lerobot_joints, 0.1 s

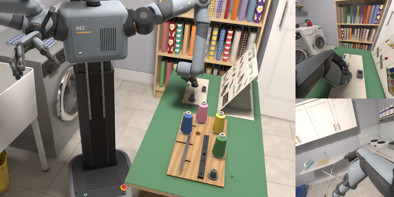R joints -33 108 63 137 -122 71 -42, 493 -224 491, 75 37 -55, 52 -85 14, 96, tips 17 -13 122, 29 106 123, 6 107 125, -18 107 121. L joints 50 116 -122 122 -122 70 45, 31 552 88, -1 58 -82, 100 0 -1, 18, tips 17 -30 123, 25 -65 124, 6 -63 124, -14 -42 56. Torso joints 726. Base. Camera 1367 -146 916, -80 25 -54, 27 96 4
{"right_j1.pos": -32.9, "right_j2.pos": 108.2, "right_j3.pos": 63.0, "right_j4.pos": 137.1, "right_j5.pos": -121.7, "right_j6.pos": 71.1, "right_j7.pos": -41.8, "right_grip.pos": 100, "right_thumb_x.pos": 16.8, "right_thumb_y.pos": -12.7, "right_thumb_z.pos": 121.9, "right_index_x.pos": 29.1, "right_index_y.pos": 106.0, "right_index_z.pos": 123.5, "right_middle_x.pos": 5.6, "right_middle_y.pos": 107.0, "right_middle_z.pos": 124.6, "right_ring_x.pos": -18.0, "right_ring_y.pos": 106.8, "right_ring_z.pos": 121.1, "left_j1.pos": 49.8, "left_j2.pos": 116.1, "left_j3.pos": -121.6, "left_j4.pos": 122.2, "left_j5.pos": -122.3, "left_j6.pos": 70.0, "left_j7.pos": 44.5, "left_grip.pos": 18, "left_thumb_x.pos": 16.8, "left_thumb_y.pos": -30.0, "left_thumb_z.pos": 122.8, "left_index_x.pos": 25.1, "left_index_y.pos": -64.6, "left_index_z.pos": 124.0, "left_middle_x.pos": 5.6, "left_middle_y.pos": -63.5, "left_middle_z.pos": 124.1, "left_ring_x.pos": -13.5, "left_ring_y.pos": -42.5, "left_ring_z.pos": 56.1, "t1.pos": 726.1, "forward.pos": 0.0, "left.pos": 0.0, "turn_left.pos": 0.0}

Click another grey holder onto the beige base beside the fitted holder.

{"right_j1.pos": -32.8, "right_j2.pos": 108.0, "right_j3.pos": 63.0, "right_j4.pos": 137.2, "right_j5.pos": -121.7, "right_j6.pos": 71.2, "right_j7.pos": -41.9, "right_grip.pos": 100, "right_thumb_x.pos": 16.8, "right_thumb_y.pos": -12.7, "right_thumb_z.pos": 121.9, "right_index_x.pos": 29.1, "right_index_y.pos": 105.9, "right_index_z.pos": 123.5, "right_middle_x.pos": 5.6, "right_middle_y.pos": 107.0, "right_middle_z.pos": 124.6, "right_ring_x.pos": -18.0, "right_ring_y.pos": 106.8, "right_ring_z.pos": 121.1, "left_j1.pos": 49.2, "left_j2.pos": 114.7, "left_j3.pos": -122.1, "left_j4.pos": 121.3, "left_j5.pos": -122.3, "left_j6.pos": 68.9, "left_j7.pos": 45.6, "left_grip.pos": 3, "left_thumb_x.pos": 17.9, "left_thumb_y.pos": -42.5, "left_thumb_z.pos": 119.3, "left_index_x.pos": 24.3, "left_index_y.pos": -58.4, "left_index_z.pos": 122.3, "left_middle_x.pos": 5.6, "left_middle_y.pos": -57.8, "left_middle_z.pos": 121.3, "left_ring_x.pos": -13.3, "left_ring_y.pos": -42.1, "left_ring_z.pos": 56.8, "t1.pos": 726.1, "forward.pos": -0.1, "left.pos": 0.0, "turn_left.pos": 0.0}
